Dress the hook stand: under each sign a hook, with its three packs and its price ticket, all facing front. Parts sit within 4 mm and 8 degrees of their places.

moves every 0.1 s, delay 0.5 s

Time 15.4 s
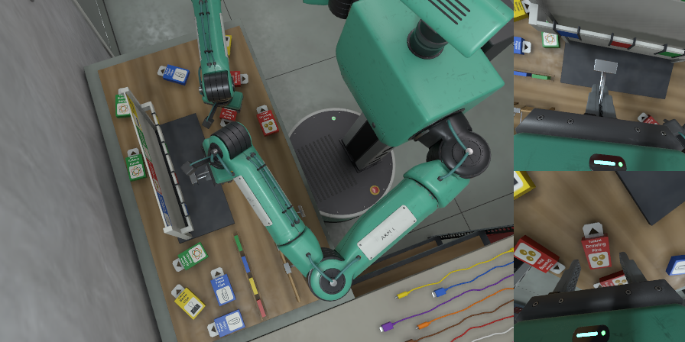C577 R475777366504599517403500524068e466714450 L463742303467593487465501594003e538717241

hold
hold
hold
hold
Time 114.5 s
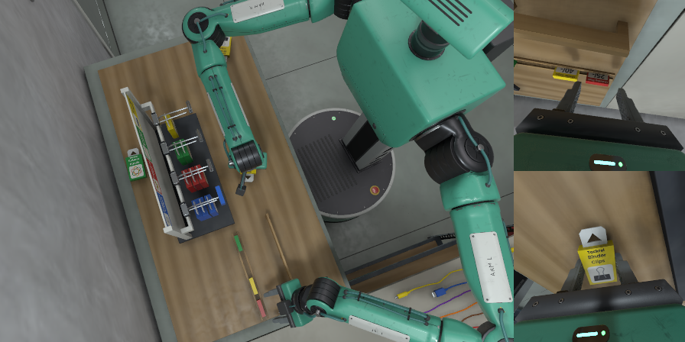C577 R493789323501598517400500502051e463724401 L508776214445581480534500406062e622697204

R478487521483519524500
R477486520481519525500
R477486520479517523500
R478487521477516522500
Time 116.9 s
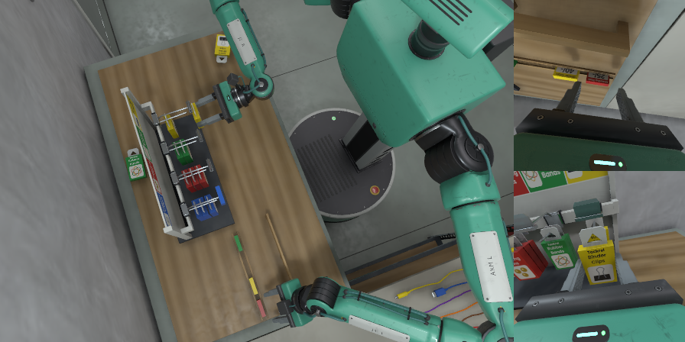C577 R452760351408520465465500594051e469724454 L508776214444581480534500406062e622698204

R488500496 L494509498
R485501495 L497504499
R483501495
R485501495499500500500 L500499502
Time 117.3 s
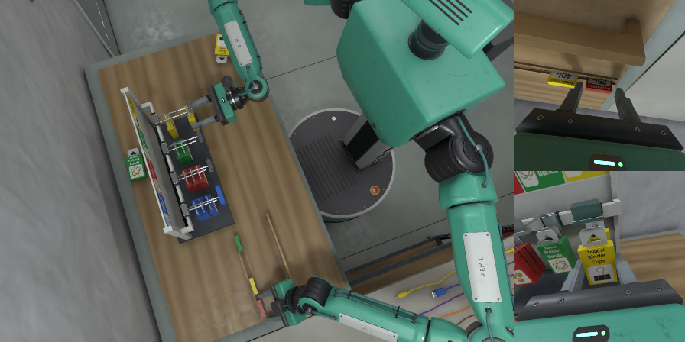C577 R448761350408520465465500594051e469724453 L503782213444580479535500406056e617699204

R489501496
R494501498 L501499501
R498500500
hold
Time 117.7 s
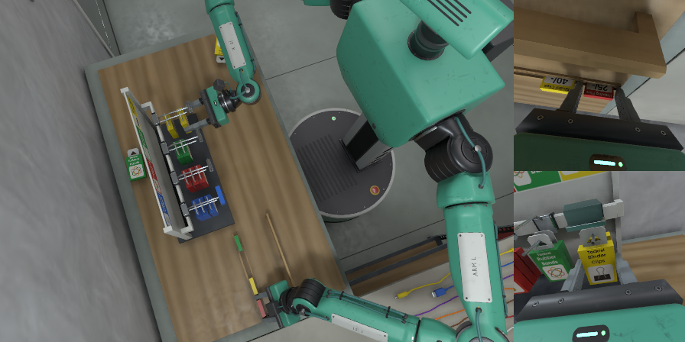C577 R442762347408520466465500594051e468722452 L501786212444580479535500406056e612701204

hold
hold
hold
hold
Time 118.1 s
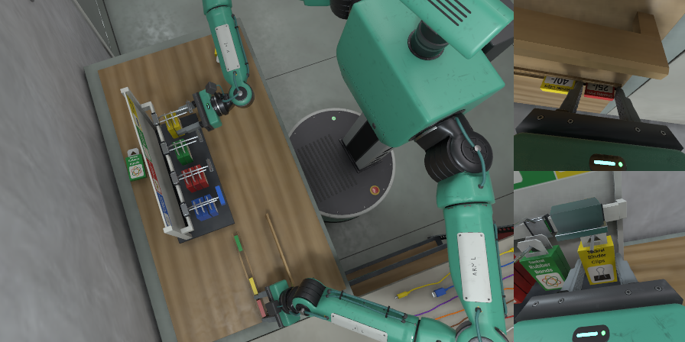C577 R437762346408520466465501594051e468723451 L500786212444580479535500406056e612701204

L501499500
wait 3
R501499501500500500517 L500498501500500500488
hold
hold
L501499501
R503499502 L501498501
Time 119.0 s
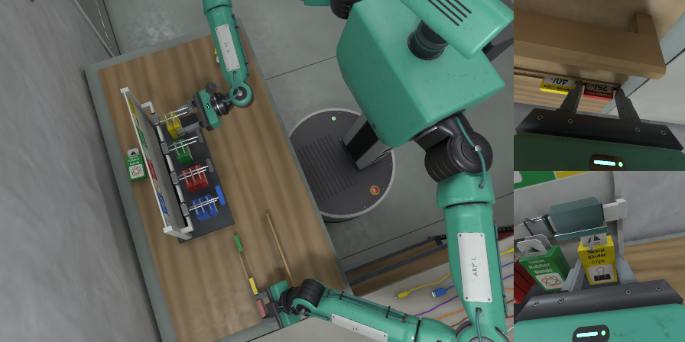C577 R437762346408520466465501594051e468723451 L501786212444580479535500406056e612701204

R507499503e500500499 L501495501500500500495
R514500507501500500500e500499500 L503487502
R521501513503501499500e501499502 L508479504
R525503521509503496500e502499505 L512472509
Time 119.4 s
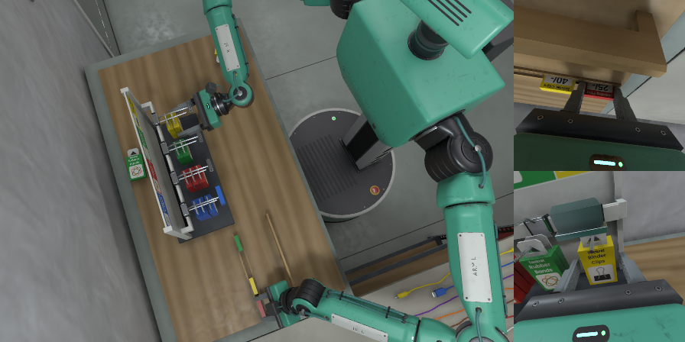C577 R437762346408520466465501594068e468723451 L500786212444580479535500406048e612700204

R524505530516506493500e501494506 L514466517
R520507538522507489500e501488509 L511464528
R514509543528506484500e502481513 L503465539500500501500
R511511547531504480500e505479518 L493468549
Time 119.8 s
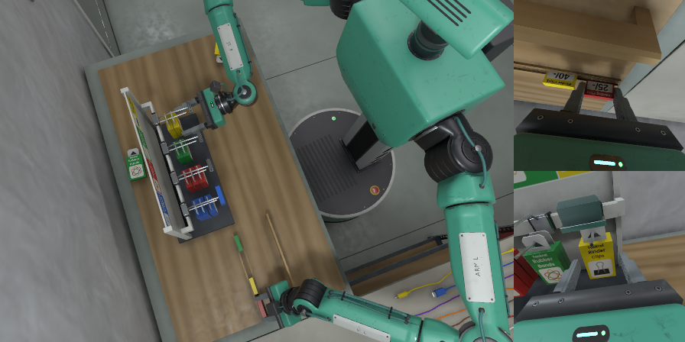C577 R442763348408521466465500594068e468722452 L501782212444580479535500406048e613700204

R511511548530501478500e508478521 L484471555
R512511548528498476500e511478526 L480472559
R513510548527495474500e515481531 L480471560
R514509548524492473500e519482533 L480471559499500501500
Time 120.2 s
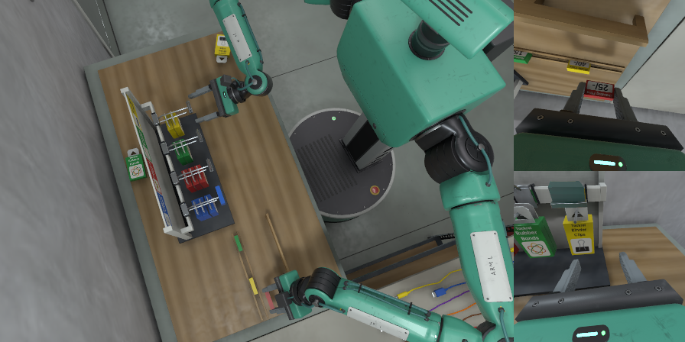C577 R451765361410540481471479593068e469720455 L506768222444580479535500406048e621696204

R514509546520489472500 L480472559
R514508544516486473500 L481473558
R514507544513483473500 L480471559500501501500
R515507544510482473500 L480471558
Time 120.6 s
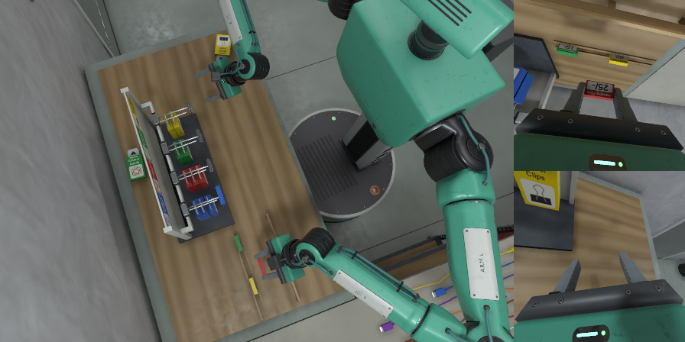C577 R456770381429570505458452577068e472710465 L499756245443580479535500406048e607690205

R515506543508480473500 L481471558
R514506539504479476500 L481472557500500501500e451477539
R512505534501480479500 L479473555e455478541
R509503527500484484500 L477477547e462484538
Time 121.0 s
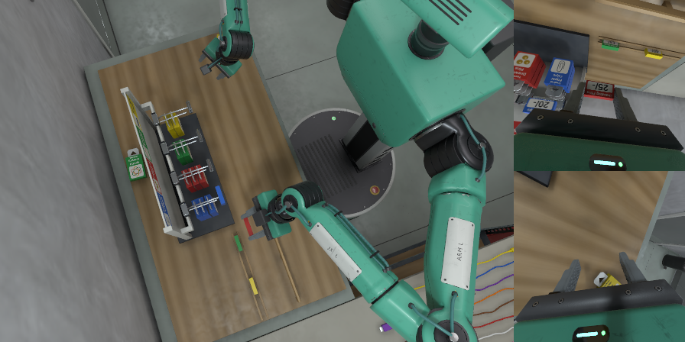C577 R462774401459590518426456552068e483704480 L491744271443579478535500406048e582681212

R507501518499489490500 L473483534e470491532
R505500509500494495500 L472492518
R502499502500498498500 L475501504
L482506497500500502500
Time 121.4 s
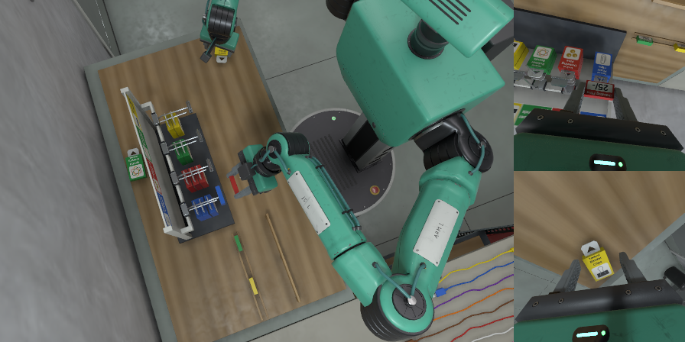C577 R467777419490598518404486523068e498704495 L482732296442578478535500406048e560671226

L491507497
L497505499
hold
R502499500
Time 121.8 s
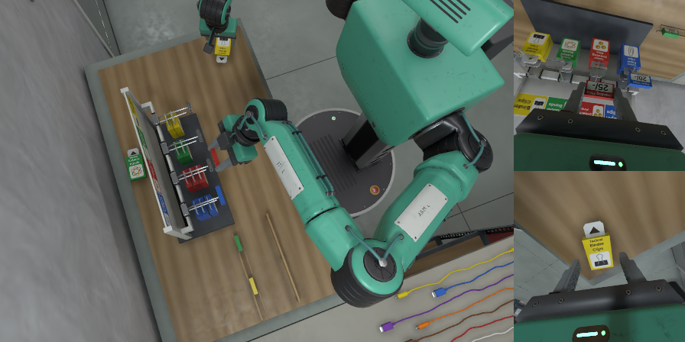C577 R470778426501599517400500509068e505704500 L470726310442579478535500406048e546666240

L502499499
hold
hold
hold
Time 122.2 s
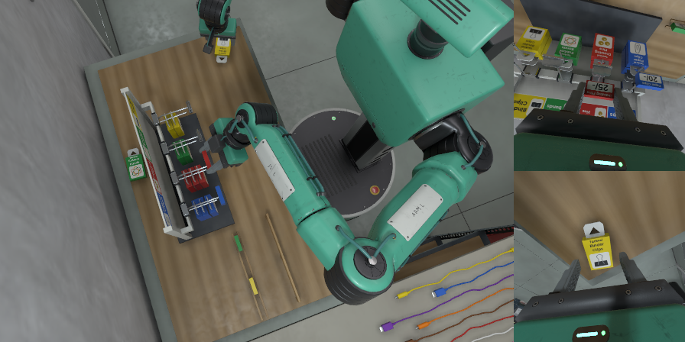C577 R469778426502599517400500509068e505704501 L465729309441578478535500406048e544669242

R501498498 L502499498
hold
R501499499501500500500
L502499499
hold
R502499500 L502500500
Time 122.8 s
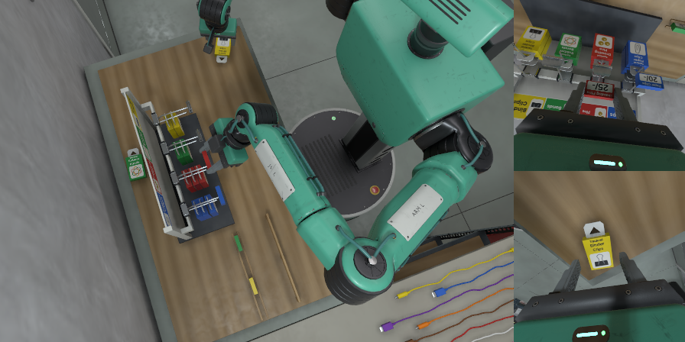C577 R470778426501599517400500509068e505704501 L465729309441578478535500406048e544669242

R502503501 L503504501
R502508501 L503507502
R501514502 L502507501
R501519504500499500500 L502504500
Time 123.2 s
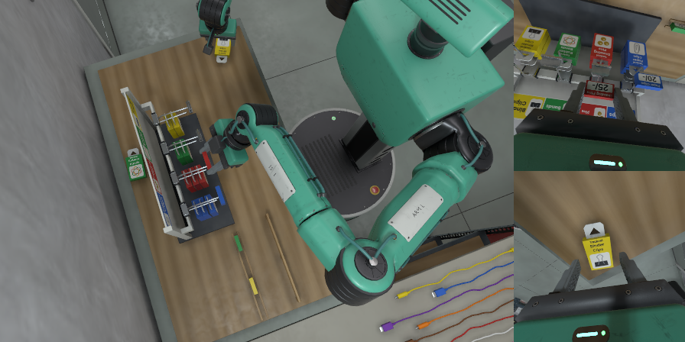C577 R469778426502598518400500509068e505704500 L466729308441578478535500406048e544669241

R502520504 L502503499
R502517503 L502503499
R501511501 L501505499
R502506500 L501506499
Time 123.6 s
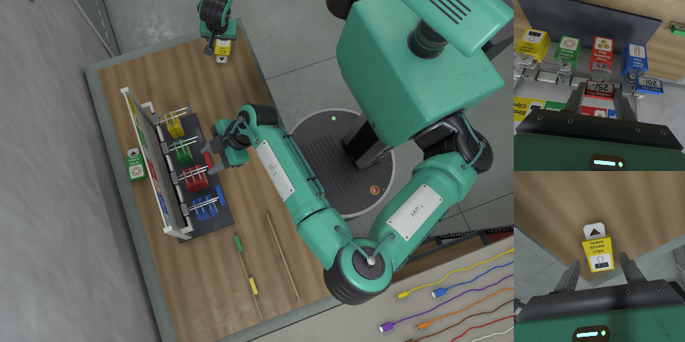C577 R470781426502598517400500509068e505704500 L466731309441578478535500406048e543670242

L501506500
R501500500 L501506500
L501504500
L501502499
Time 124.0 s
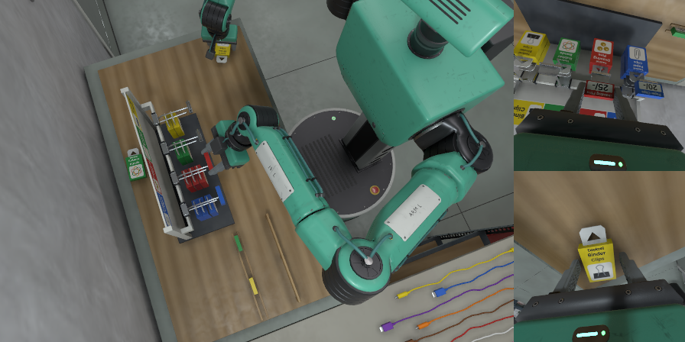C577 R470789428502598517400500508068e504705500 L466733309441578478535500406048e543671241

hold
hold
hold
R501500500500500500480 L501499500500500500510
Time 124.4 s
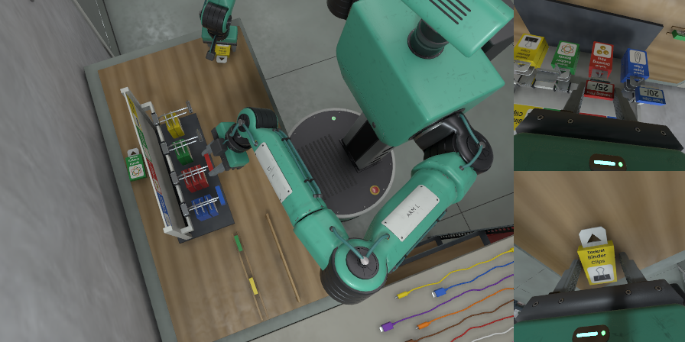C577 R470790428502598517400500508068e504706500 L466736309441578478535500406048e542673242

L501499500500500500508
hold
hold
R502497500 L503497500
R502493500500500500496 L506494501
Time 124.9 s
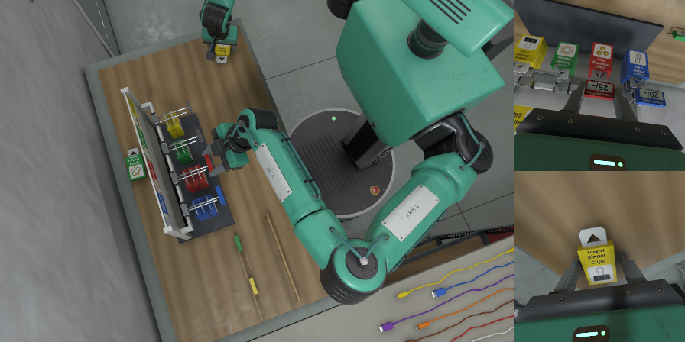C577 R470790428502598517400500508068e504706500 L466737308441578478535500406048e542673242

R500487498500501502500 L513491502
R498483495501502505500 L523490504
R494482489503503510500 L530494499500500499500
R490484483504505515500 L532503488e516497484
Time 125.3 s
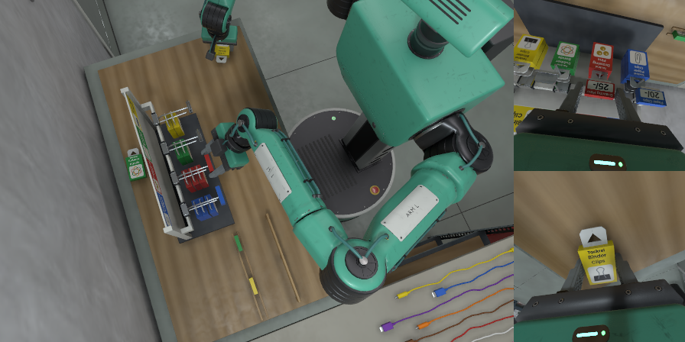C577 R470790428502599517400500508051e504706500 L466737309441578478535500406056e542673242

R485487475503507520500e474496481 L530513472e524504474
R482491468501509525500 L525522457501500499500e532514465
R483493463497509527500 L520528447e539520461
R485494459492508528500 L518530443
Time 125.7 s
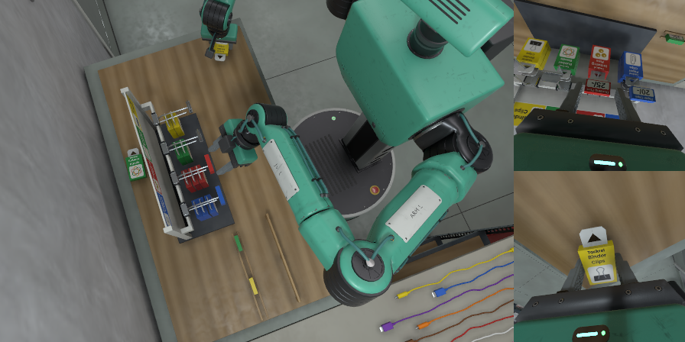C577 R469785427497598518401495510051e505705500 L472733310441578478535500406056e544671241

R487492457487507527500 L518530443500500499500
R489490455482507526500 L518529443
R491488453477506524500 L518530442500500499500
R495486452474505522500 L518530442
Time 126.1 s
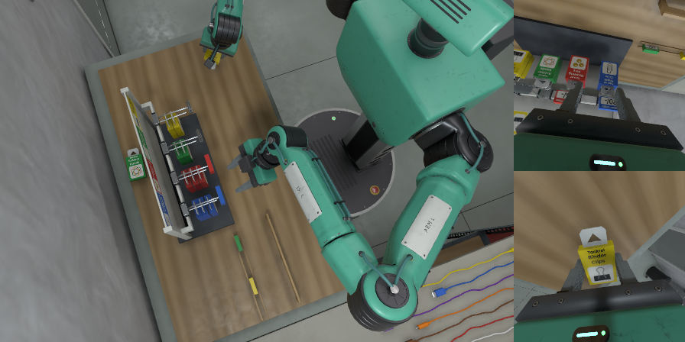C577 R461780415468592523409463521051e495704493 L484740296442579479535500406056e554672230

R498485451471505521500e482517472 L518531441500500499500e551518482
R500484451468505519500e483518472 L518530442
R502482452465504516500 L516528446501500499500
R505480454462504514500 L514524452
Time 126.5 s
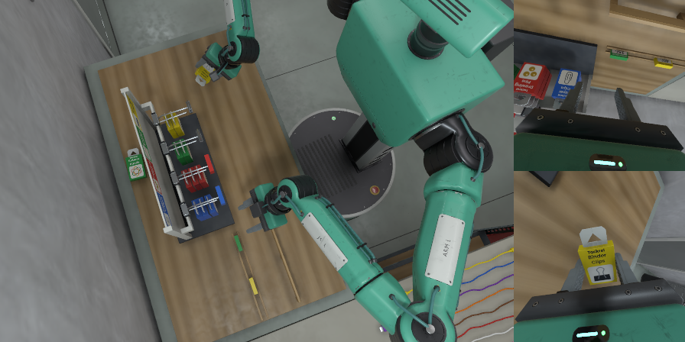C577 R456777396436576510433438541051e483708480 L491754271443579479535500406056e575683214

R505479458462503511500 L512519463500500499500
R503481464465502509500e495523479 L508512475
R498484471472501507500e496517482 L505506487
R494489479481500504500e497510487 L502501496
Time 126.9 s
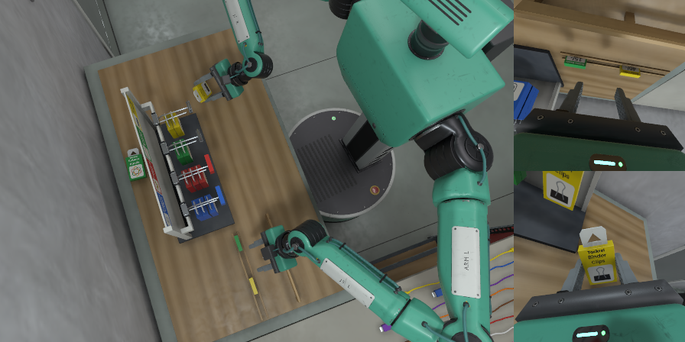C577 R454771374416553486455448573051e475715469 L498768245444580479535500406056e597691206

R492493487488500502500e498505492 L501499500
R493496494e499501496
R495498498e499498498
hold
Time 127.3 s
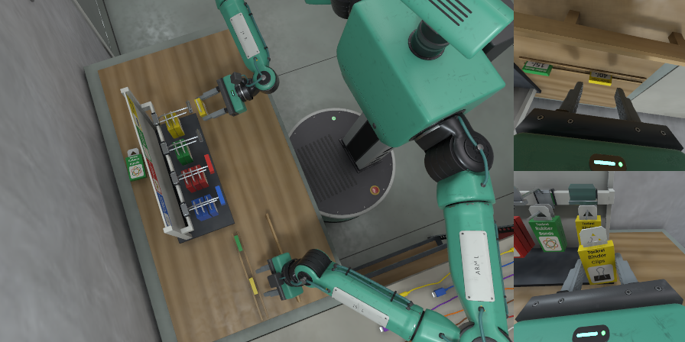C577 R456762356409527469464487593051e472726459 L502775230445581480534500406056e610696204

hold
hold
hold
hold
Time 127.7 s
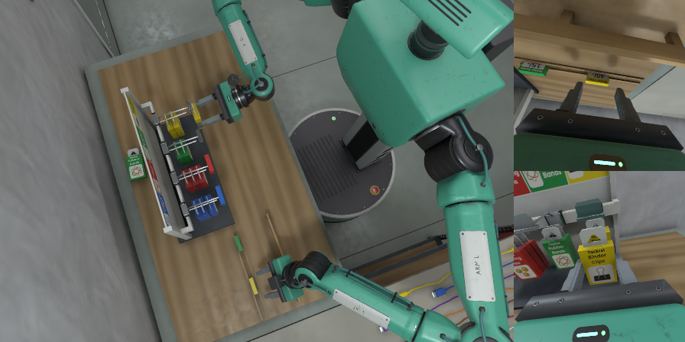C577 R452760351408520465465500594051e471729455 L502775230445581480534500406056e611696204

R501500502 L500499502
L499499503
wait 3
R497499499 L499503500
R493499498499500501500 L496507499
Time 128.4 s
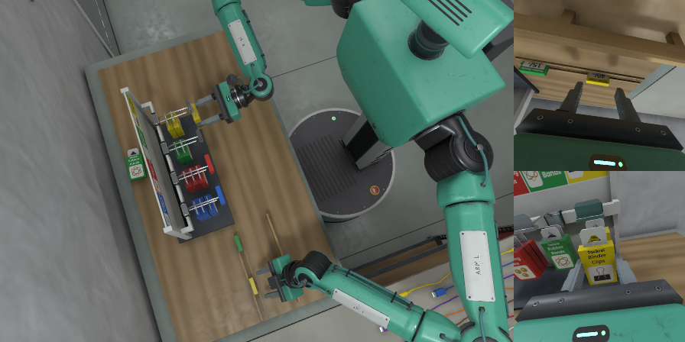C577 R452760351408520465465500594051e471729455 L502775230445581480534500406056e610696204

R492500498 L492513498
R492500498 L489517498499499501500
R492500497 L489516497
R491500497 L490514497
R489501497 L494509498
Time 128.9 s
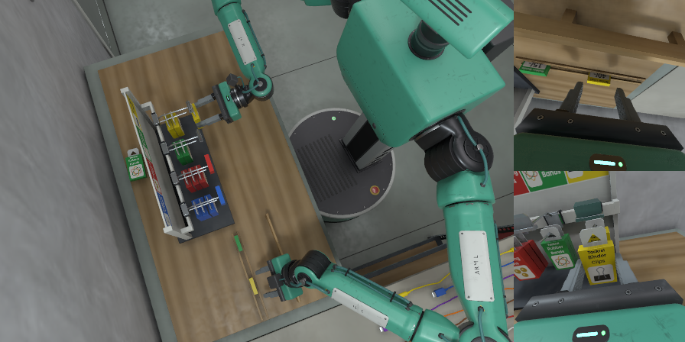C577 R452760351408520465465500594051e471728455 L502776230445581480534500406056e609696204

R488501496 L497504500
R491501497e498498495 L500501500
R495501499e498497496
R498500500 L501499500
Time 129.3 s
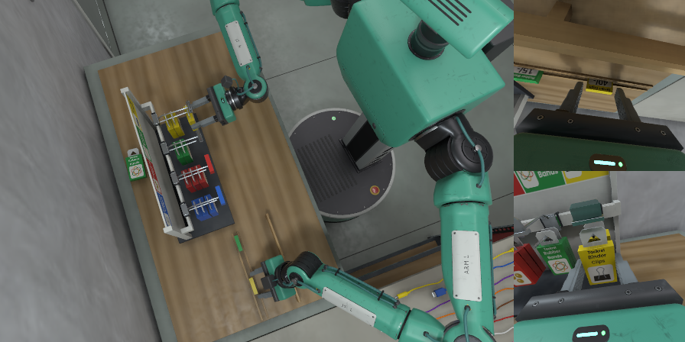C577 R448761349408519465465500594051e471728455 L497783229444580479535500406056e603699204

hold
hold
R501499501500500500511 L501499501500500500488
hold
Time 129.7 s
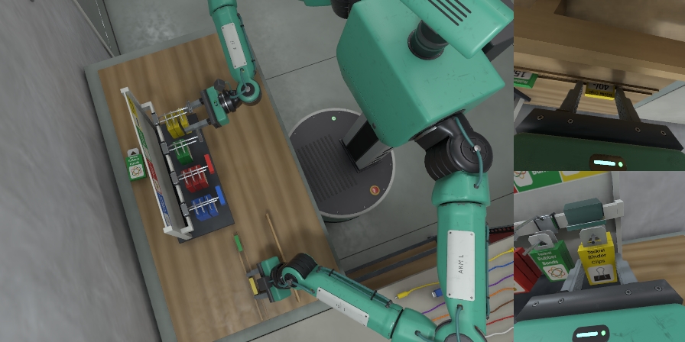C577 R443762347408519465465500594051e470728454 L495786228444580479535500406056e601700205

hold
hold
hold
L501499501500500500495
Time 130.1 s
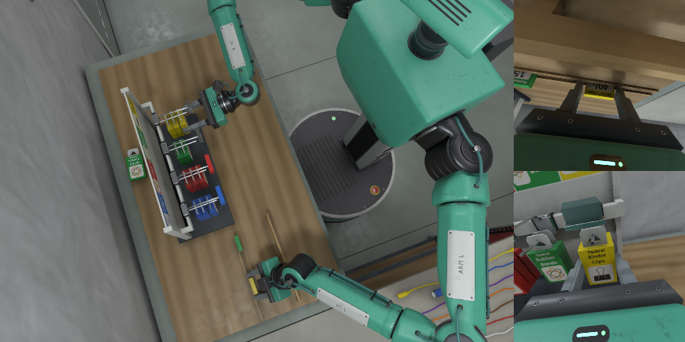C577 R442762347408519465465500594051e470728454 L495786228444580479535500406056e601700205

hold
R505499502 L500496501
R510498504499500498500 L500492501
R513494505495499495500 L500486506
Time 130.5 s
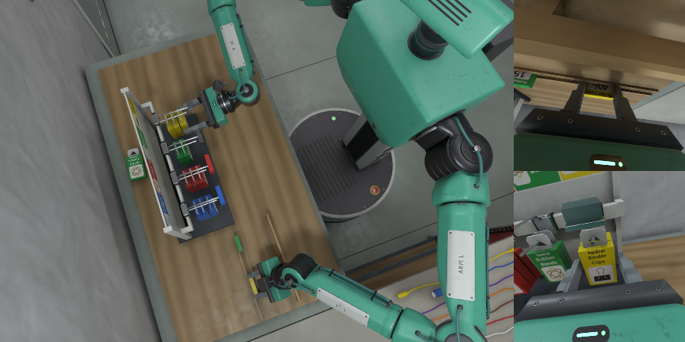C577 R442762347408519465465500594062e470727454 L495786228444580479535500406048e601700205

R515490505490498491500 L498481514e494490501
R513488506485498484500 L494477527e484488503
R509489507481498477500 L492475538e478490504
R505497510478499473500 L490474549e470490506
R504507514477500470500 L488473557500500501500e459488511
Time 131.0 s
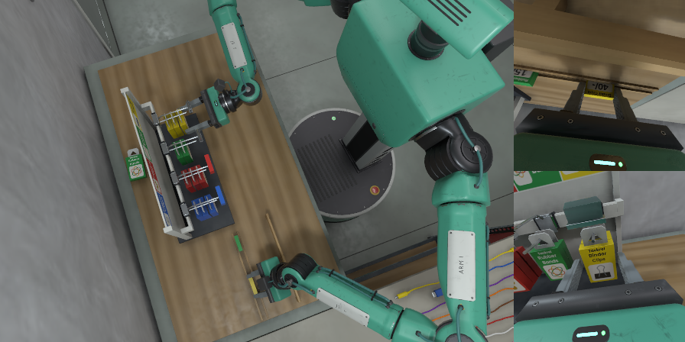C577 R444762348408520465465501594062e470728455 L495784228445580479535500406048e601700205

R503518518479501469500 L487474560e453487515
R502525520480503467500 L487475559e452487518
R502527521482505466500 L487475559e451487522
R501526521484506466500 L487475559500500501500e451487525
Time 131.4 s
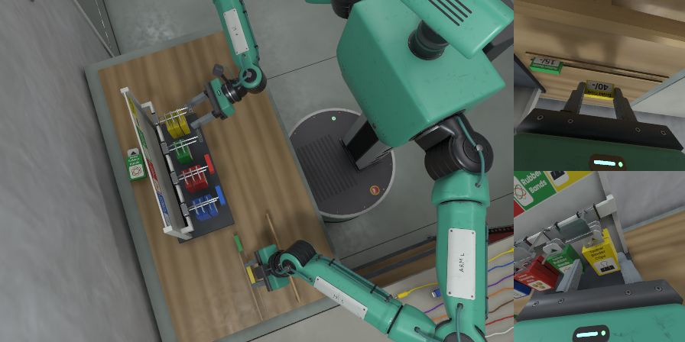C577 R449757350416532457466529589062e474725463 L493775238444580479535500406048e596695206

R498523519486507465500 L488474559e451485530
R493518515488508465500 L488475558e453484533
R486511511491509466500 L488476556500501501500
R480506507493510466500 L488476555
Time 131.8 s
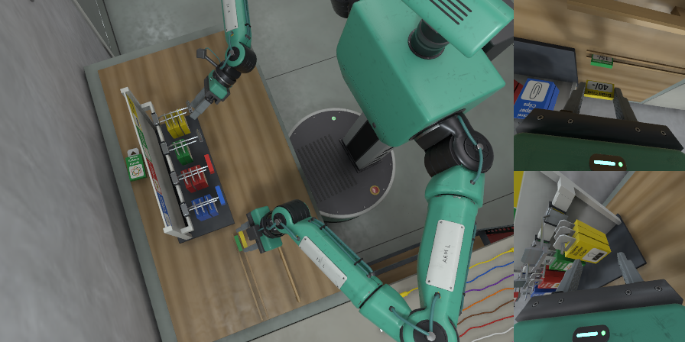C577 R450764357435553445492567574062e484720479 L487764264444580479535500406048e578690211

R478503505495511465500 L489476554
R476500504498512464500 L489475556
R474498503500512464500 L486474557500500501500
R472499502501512466500 L482475555e470486550
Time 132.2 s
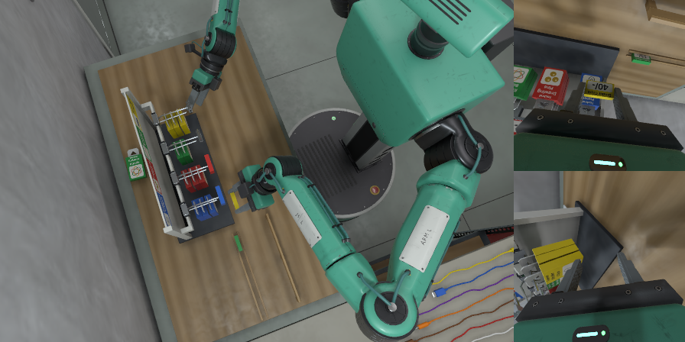C577 R448775365460568438538574556062e491715488 L482754289443580478536500407048e557683224

R468499498502511471500 L477476552500500501500
R462499492503508478500e472505459 L472476548
R454500484503505487500e470506450 L468479542
R447502477502503494500e471508443 L465483536
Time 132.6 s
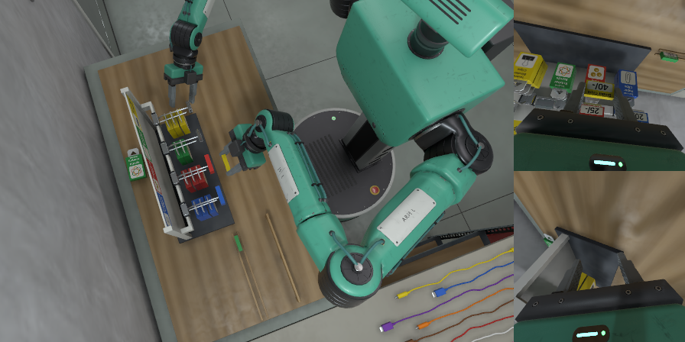C577 R437777369488577437579546541062e487713484 L476743314443579479535500406048e540677242

R447504474e474508439 L470490527
R449502471e477509433 L478497519500501502500
R464501465e483505437 L488502509
R482502459 L496504502500500501500
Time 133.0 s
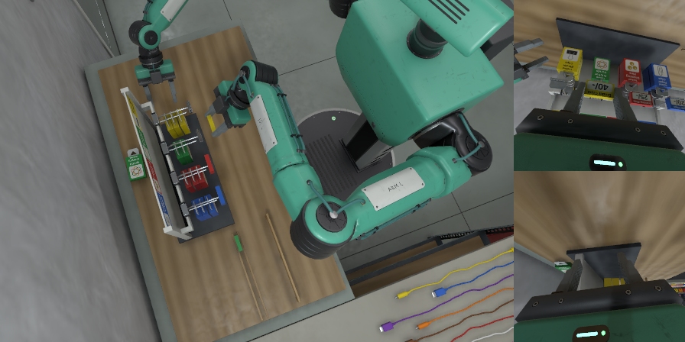C577 R422777368513578439596506528062e476716470 L466733338442579478535500406048e528672264

R498500456 L500503499
R510500459
R513499469
R512499479
